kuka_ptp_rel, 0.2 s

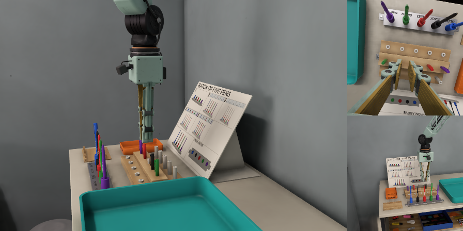R joints 52 44 96 1 40 36, 538 -639 949, 1 1 -100, 100 1 1, 19. Torso joints 152. Camera -449 -431 1223, 94 -28 -21, -29 -96 -1

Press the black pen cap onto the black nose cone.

PTP_REL {A1 1.03, A2 1.11, A3 0.12, A4 0.00, A5 -1.23, A6 -1.03}
